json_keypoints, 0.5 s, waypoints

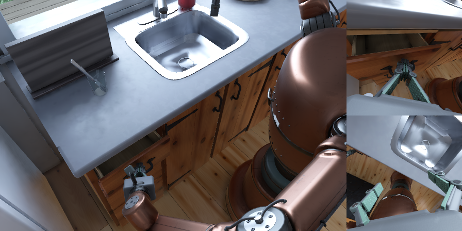R 479 -199 1222, 0 0 -100, 0 -100 0, 138. L 696 226 800, 21 -78 -59, -97 -26 0, 0. Camera 520 662 1693, 7 -61 -79, -99 -11 0
{"right": {"points": [479.0, -198.8, 1341.6, 479.0, -119.7, 1221.7, 478.9, -277.7, 1221.6]}, "left": {"points": [670.7, 319.4, 871.2, 686.0, 223.0, 800.5, 705.3, 228.2, 800.5]}}

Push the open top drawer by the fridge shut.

{"right": {"points": [478.8, -198.9, 1341.6, 478.8, -119.7, 1221.7, 478.8, -277.7, 1221.4]}, "left": {"points": [716.6, 273.4, 871.7, 732.5, 177.1, 801.2, 751.8, 182.3, 801.2]}}
